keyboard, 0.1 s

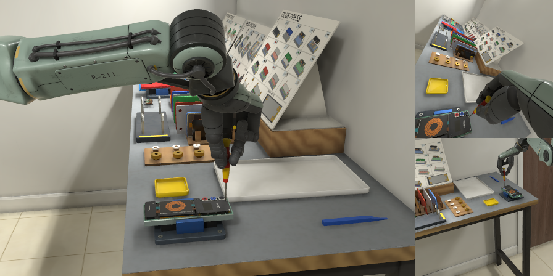R 33 292 689, 1 99 12, 48 -11 87, 1, tips 22 45 148, 31 67 151, 8 63 149, -14 51 70. Base. Camera 425, 0 35 94, 100 0 0

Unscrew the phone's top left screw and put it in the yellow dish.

> d1 r1 q6 x1
